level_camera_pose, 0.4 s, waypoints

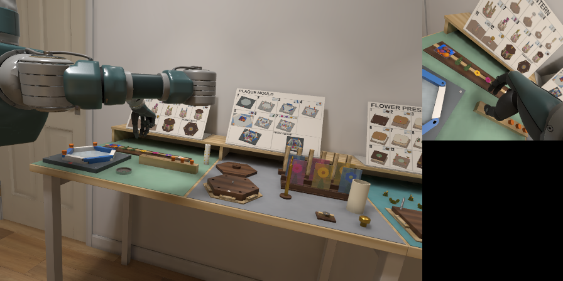R -272 210 1000, 0 100 3, 27 -3 96, 32, tips 15 23 124, 24 70 126, 6 70 125, -10 40 66, -22 40 59. Base. Camera 334, 2 20 98, 99 -10 0
R432553500500600503527497596032t500500500i500500500m500500500r500500500l500500500 B500500500

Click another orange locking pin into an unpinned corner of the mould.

R464555491501600501527499596032m500499500r500501499l501499501
